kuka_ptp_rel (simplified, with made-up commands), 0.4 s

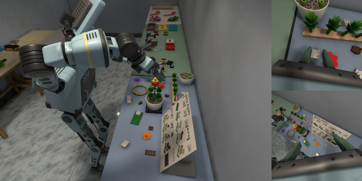R joints -13 142 35 88 -31 57 -24, 526 -245 1332, 40 41 -82, 71 -70 0, 110. L joints 40 41 -26 72 -134 50 0, 600 434 832, 61 -6 -79, -11 -99 -1, 37. Torso joints 502. Base. Camera 570 -888 1753, -14 76 -63, 99 16 -3

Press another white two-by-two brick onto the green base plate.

L: PTP_REL {A1 0.13, A2 -0.32, A3 -0.13, A4 -0.59, A5 -0.07, A6 -0.33, A7 -0.23}
